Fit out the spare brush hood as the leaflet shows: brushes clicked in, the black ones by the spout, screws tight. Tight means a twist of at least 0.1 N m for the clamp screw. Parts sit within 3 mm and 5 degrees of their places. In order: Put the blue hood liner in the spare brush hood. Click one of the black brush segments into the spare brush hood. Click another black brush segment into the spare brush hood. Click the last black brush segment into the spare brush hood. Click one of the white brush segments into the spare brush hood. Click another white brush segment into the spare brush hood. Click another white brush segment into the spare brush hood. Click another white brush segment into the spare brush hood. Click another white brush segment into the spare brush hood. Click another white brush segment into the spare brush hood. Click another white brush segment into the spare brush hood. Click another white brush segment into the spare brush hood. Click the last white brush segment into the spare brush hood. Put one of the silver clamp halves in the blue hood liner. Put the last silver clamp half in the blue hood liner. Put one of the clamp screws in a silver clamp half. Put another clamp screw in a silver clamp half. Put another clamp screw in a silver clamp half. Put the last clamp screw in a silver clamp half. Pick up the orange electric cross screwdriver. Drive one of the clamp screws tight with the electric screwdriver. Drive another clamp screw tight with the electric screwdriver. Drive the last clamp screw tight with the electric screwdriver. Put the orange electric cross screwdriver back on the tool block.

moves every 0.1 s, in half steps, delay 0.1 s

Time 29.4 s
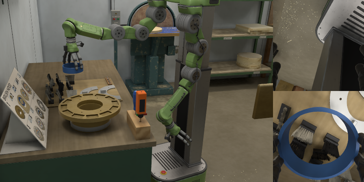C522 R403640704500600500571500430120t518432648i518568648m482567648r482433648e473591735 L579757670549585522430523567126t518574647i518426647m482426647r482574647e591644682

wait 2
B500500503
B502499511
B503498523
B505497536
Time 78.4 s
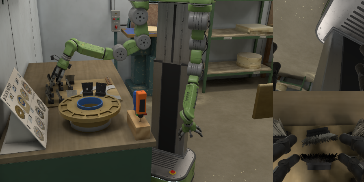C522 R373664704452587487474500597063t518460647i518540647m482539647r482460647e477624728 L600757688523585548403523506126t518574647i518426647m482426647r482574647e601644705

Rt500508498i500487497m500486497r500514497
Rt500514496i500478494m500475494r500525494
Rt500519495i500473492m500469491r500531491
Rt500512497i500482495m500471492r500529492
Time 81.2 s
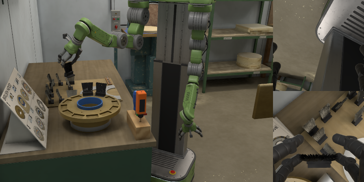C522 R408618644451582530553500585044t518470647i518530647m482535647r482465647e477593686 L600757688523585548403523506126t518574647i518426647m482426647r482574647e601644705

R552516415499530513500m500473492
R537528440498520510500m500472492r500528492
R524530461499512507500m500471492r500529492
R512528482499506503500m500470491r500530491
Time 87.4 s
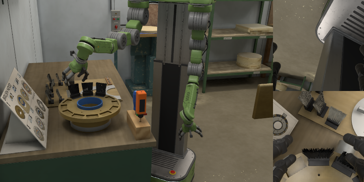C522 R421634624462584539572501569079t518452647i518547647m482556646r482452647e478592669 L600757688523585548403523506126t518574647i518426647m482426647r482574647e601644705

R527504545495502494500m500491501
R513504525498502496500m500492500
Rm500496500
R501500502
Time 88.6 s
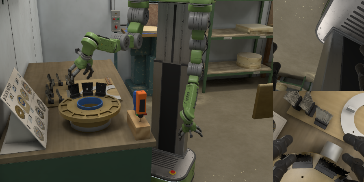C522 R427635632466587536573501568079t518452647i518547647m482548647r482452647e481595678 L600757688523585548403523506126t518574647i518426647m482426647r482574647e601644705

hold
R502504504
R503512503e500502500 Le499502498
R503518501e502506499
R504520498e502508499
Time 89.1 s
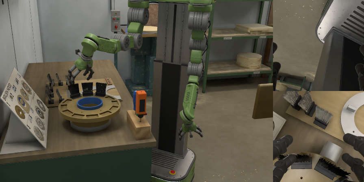C522 R427636633466587536573501568079t518452647i518547647m482548647r482452647e481596679 L600757688523585548403523506126t518574647i518426647m482426647r482574647e601644705

R505526498e501510497
R507532497e501510497
R507538497e500512496
R506540495
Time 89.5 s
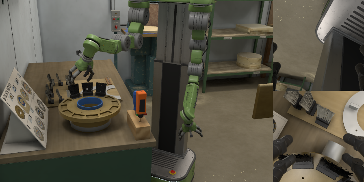C522 R427638632463587534574505567079t518452647i518547647m482548647r482453645e481597679 L600757688523585548403523506126t518574647i518426647m482426647r482574647e601645705

Rr500499502
Rr500498503
hold
hold
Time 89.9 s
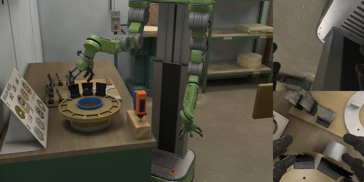C522 R427638632462587533574507566079t518452647i518547647m482548647r482454645e482598679 L600757689523585547403523506126t518574647i518426647m482426647r482574647e601645705

R505534498r500497504
R505528498
R502516499r500497503
R500506500
R498496501r500497502
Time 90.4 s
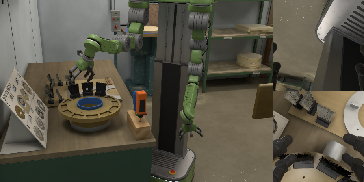C522 R427637632463587533574506567079t518452647i518547647m482548647r482453647e482597679 L600757689523585548403523506126t518574647i518426647m482426647r482574647e601645705

R497486503r500497501
R498482505
R500482504r500499499
Rr500501498
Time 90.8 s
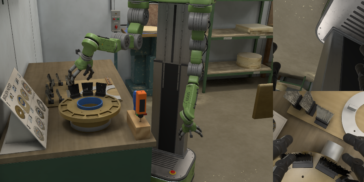C522 R427635632465587536573501568079t518452647i518547647m482548647r482450649e481594679 L600757688523585548403523506126t518574647i518426647m482426647r482574647e602645705

Rr500502498
R501498502
hold
hold
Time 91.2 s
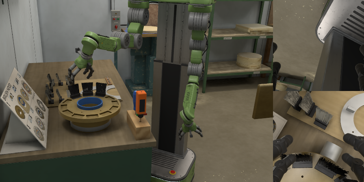C522 R427634633466587536573501568079t518452647i518547647m482548647r482452647e481593679 L600757688523585548403523506126t518574647i518426647m482426647r482574647e602645705

hold
R499494507498504501500t500505500i500495500m500494500r500505500
R493490514495510502500t500510500i500489500m500489500r500511500
R484486527488522508500t500511500i500488500m500488500r500512500
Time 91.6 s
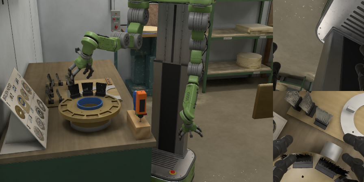C522 R426634633466587536574501567078t518453647i518547647m482547647r482453647e481592679 L600757688523585548403523506126t518574647i518426647m482426647r482574647e602645705

R473484538483536510500t500510500i500488500m500488500r500512500
R462486552477550512500t500511500i500488500m500488500r500512500e482506532
R453490562472560517500t500512500i500488500m500488500r500512500e479506540
R448496569471568518500t500512500i500488500m500488500r500512500e478506545
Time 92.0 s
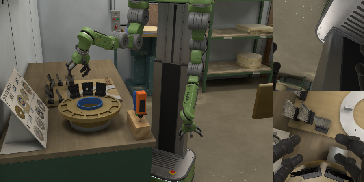C522 R421631640469589533588514546051t518466647i518533647m482533647r482467647e478594684 L600757688523585548403523506126t518574647i518426647m482426647r482574647e601645705

R447500572470572516500t500512500i500488500m500488500r500512500e476508544
R445504573470572516500t500505499i500493498m500493498r500507498e475512542
R445508573472572515500t500515495i500478492m500479492r500521492e474514540
R445510573473574514500t500503500i500497500m500497500r500503500e471516537
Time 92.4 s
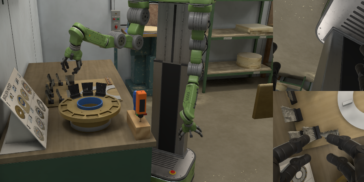C522 R409631655473592528595530492023t518480647i518520647m482520647r482480647e474596694 L600757688523585548403523506126t518574647i518426647m482426647r482574647e601645705

R447510572473576512500t500509497i500488496m500488496r500512496 Le498498496
R447512572474576511500t500496503i500508504m500507504r500493504
R447514572476576511500e466520533
R447516572475576509500t500495502e465516533
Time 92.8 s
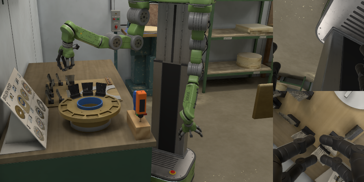C522 R398634670479595522572530438005t518488644i518509643m482510643r482490643e467600702 L600757688523585548403523506126t518574647i518426647m482426647r482574647e601644705

R447514572477576508500e461520531 Le498498496
R447516572479578507500t500499500e459520531
R446518570481576506500e457520530 Le500498500
R447520572481576506500
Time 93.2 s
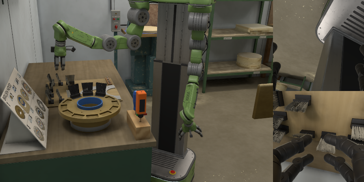C522 R386638685485598516524520405018t518483646i518517647m482517646r482483647e459604709 L600757688523585548403523506126t518574647i518426647m482426647r482574647e601644705

R447518572483578506500
R449520571484578503500
R447522572483580501500
R447524572485580500500
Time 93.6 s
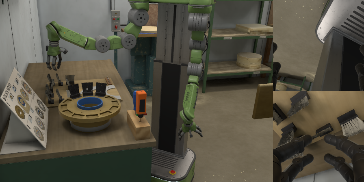C522 R374643700491599511468507406018t518483647i518517647m482517647r482483647e449607715 L600757688523585548403523506126t518574647i518426647m482426647r482574647e601645705

R447526572487578501500
R449532571489578500500
R451536568488574499500
R459534556491564500500
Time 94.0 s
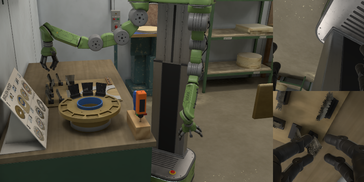C522 R362649715497600505420501440018t518483647i518517647m482517647r482483647e438606724 L600757688523585548403523506126t518574647i518426647m482426647r482574647e601645705

R468528545493550499500
R478520529496534500500
R488514518498522501500
R497508508499510503500
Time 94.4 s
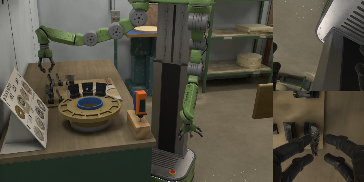C522 R354656725501600500403501474018t518483647i518517647m482517647r482483647e431600730 L600757688523585548403523506126t518574647i518426647m482426647r482574647e601645705

hold
hold
hold
hold
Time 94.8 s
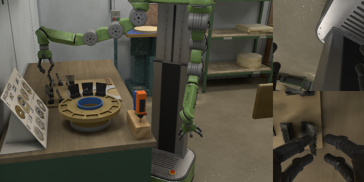C522 R354657726500600500402500479018t518483647i518517647m482517647r482483647e431600730 L600757688523585548403523506126t518574647i518426647m482426647r482574647e601645705

hold
R502496499
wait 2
R504498500
hold
R504500500e500488500 Le498492490
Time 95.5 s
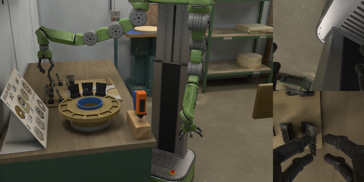C522 R354657725500600500402500478018t518483647i518517647m482517647r482483647e431600730 L600757688523585548403523506126t518574647i518426647m482426647r482574647e601645705

R508508503500504500500e503494501
R511522506500508500500e505510502
R516538506499508498500e512526503
R516542506500506500500
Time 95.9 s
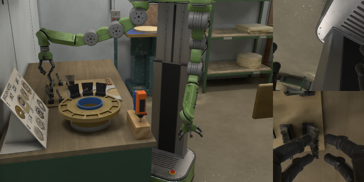C522 R355661726500600500402500482018t518483647i518517647m482517647r482483647e432600730 L600757688523585548403523506126t518574647i518426647m482426647r482574647e601644704

R513536505
R510522502
R507510501
hold
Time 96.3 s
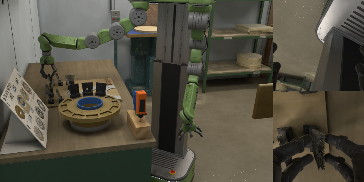C522 R357668727500600500401500484018t518483647i518517647m482517647r482483647e434605731 L600757688523585548403523506126t518574647i518426647m482426647r482574647e601644704

hold
Rt500503500i500497500m500497500r500503500
Rt500505500i500495500m500495500r500505500
Rt500505500i500495500
Rt500505500i500495500m500495500r500505500
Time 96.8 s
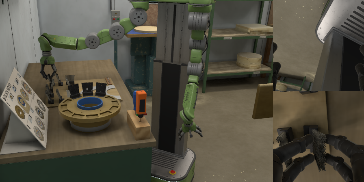C522 R357668727500600500401500484012t518486647i518514647m482514647r482486647e434605731 L600757688523585548403523506126t518574647i518426647m482426647r482574647e601644704

Rt500505500i500494500m500495500r500505500
Rt500505500i500497500m500495500r500505500
Rt500506497i500490495m500490496r500509496
Rt500517490i500473484m500474485r500526485
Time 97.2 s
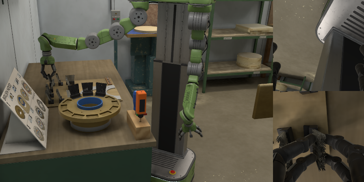C522 R357668727500600500401500484006t518490647i518512648m482511648r482489648e434605731 L600757688523585548403523506126t518574647i518426647m482426647r482574647e601644704

Rt500527482i500460471m500461472r500539472
Rt500529481i500459470m500459470r500541470
Rm500460471r500540471
R503490501
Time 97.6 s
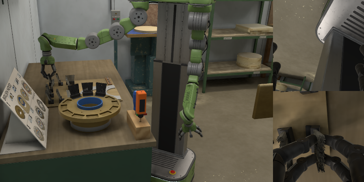C522 R357668727501600500401501484002t518492645i518510646m482509646r482491646e434605731 L600757688523585548403523506126t518574647i518426647m482426647r482574647e601644704

R503478501
R503460501
R504442498
R512426492500494500500
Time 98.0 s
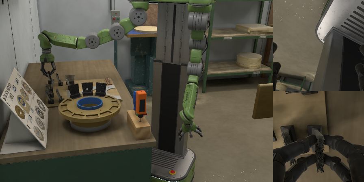C522 R357662727500600500401500484002t518492645i518509645m482509645r482491646e434605731 L600757688523585548403523506126t518574647i518426647m482426647r482574647e601644704

R520416482500486500500
R537418466500474500500
R553428448499464498500
R568444426499450498500
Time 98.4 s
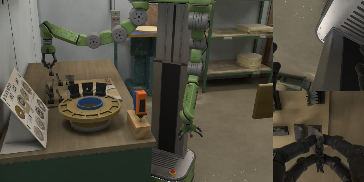C522 R362646721499600500404499470002t518492645i518509645m482509645r482491646e436604729 L600757688523585548403523506126t518574647i518426647m482426647r482574647e601644704

R578456410498440501500
R586466403498434501500e565480460 Le500502500
R589472399500430500500
R587474395500428500500e569456463 Le500502500
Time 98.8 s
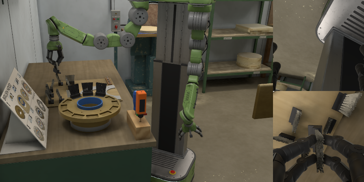C522 R378637702497600498426497433002t518492645i518509645m482509645r482491646e448604721 L600757688523585548403523506126t518574647i518426647m482426647r482574647e601644704

R584478394500430500500
R586476394500430500500
R586478394501430502500
R584476394501430502500i500461472m500461472
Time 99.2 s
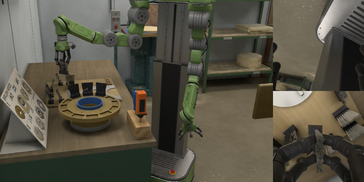C522 R396632680497600497469496405002t518492645i518509645m482509645r482491646e461598714 L600757688523585548403523506126t518574647i518426647m482426647r482574647e601644704

R584476394501430502500
R587476395499430503500
R588476397499430503500
R589476401500430504500
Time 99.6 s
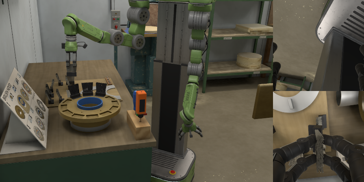C522 R413628657496600496520497402002t518492645i518509645m482509645r482491646e471594706 L600757688523585548403523506126t518574647i518426647m482426647r482574647e601644704

R590476403500430504500
R594478406502432504500
R596480407502432504500
R600486409501432506500
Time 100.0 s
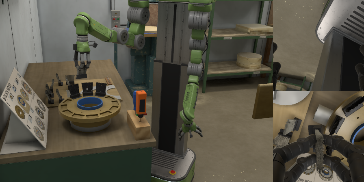C522 R433623636495600495566500425002t518492645i518509645m482509645r482491646e478590697 L600757688523585548403523506126t518574647i518426647m482426647r482574647e601644704

R602494415501432506500
R605504422500430504500
R607514426500432504500
R608524432501434506500
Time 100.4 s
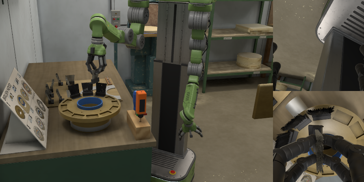C522 R455623618493600493594504467002t518492645i518509645m482509645r482491646e486588689 L600757688523585548403523506126t518574647i518426647m482426647r482574647e601644704

R605530440501438506500
R592530452500446504500
R574524465500458504500
R549518478501472502500e520502491 Le499502498
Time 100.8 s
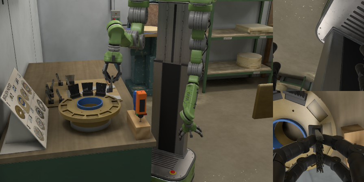C522 R475629605492599492599509510002t518492645i518509645m482509645r482491646e495590682 L600757688523585548403523506126t518574647i518426647m482426647r482574647e601644705

R528512490500484500500e511500495
R512504497498492501500e504500500 Le500502500
Ri500461473r500540470
hold
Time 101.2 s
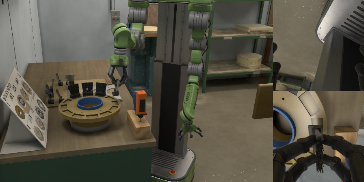C522 R481631602492599491597510521002t518492645i518509645m482509645r482491646e499591681 L600757688523585548403523506126t518574647i518426647m482426647r482574647e601644705

hold
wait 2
R497500503
hold
hold
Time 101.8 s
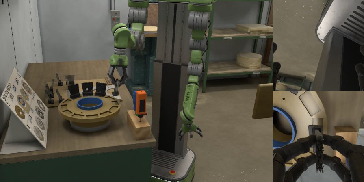C522 R481632602492599491597510521002t518492645i518509645m482509645r482491646e499591681 L600757688523585548403523506126t518574647i518426647m482426647r482574647e601644705

hold
R499512503503498497500
R499528503504494494500
R498536501502496495500
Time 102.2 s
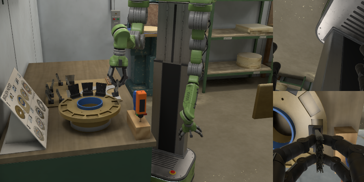C522 R481634603494600492597508522002t518492645i518509645m482509645r482491646e498591681 L600757688523585548403523506126t518574647i518426647m482426647r482574647e601644705

R499536503501498497500
R499532503
R502526504
R502522504
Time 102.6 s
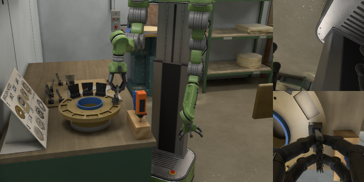C522 R480641602496600493597506524002t518492645i518509645m482509645r482491646e498595681 L600757688523585548403523506126t518574647i518426647m482426647r482574647e601644705

R499516503
R494510505
R491506509
R497508508501500508500
